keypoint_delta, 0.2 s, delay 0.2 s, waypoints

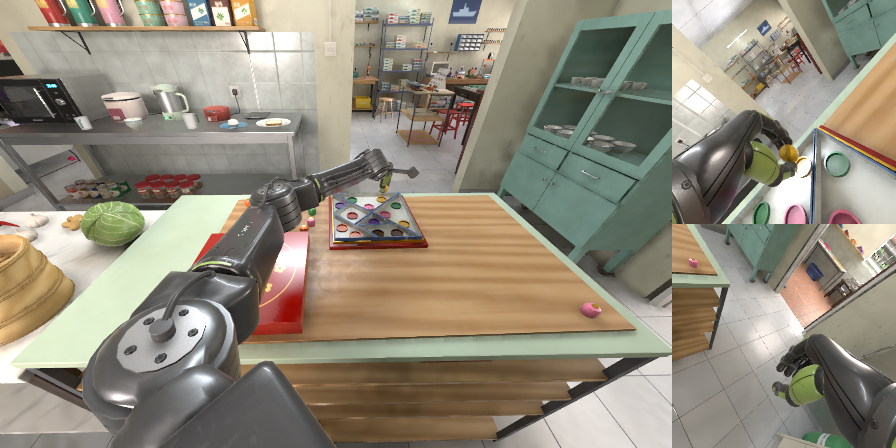R 504 249 -217, 0 100 0, 87 0 50, 15, tips 15 32 125, 21 62 125, 4 62 125, -12 62 122, -27 64 109. L 172 392 736, 11 94 32, -32 34 -88, 24, tips 15 -26 124, 24 -65 126, 6 -64 125, -10 -41 65, -21 -39 58. Base. Head 46 37. Camera 478, 0 60 80, 100 0 0

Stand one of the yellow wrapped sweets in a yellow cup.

R499500500504499502497499498i500501500m500499500r500500500l500500500 L498529500501499503498502495t500497500i500502500m500501499r500500500l500500499 B500500500 E502500
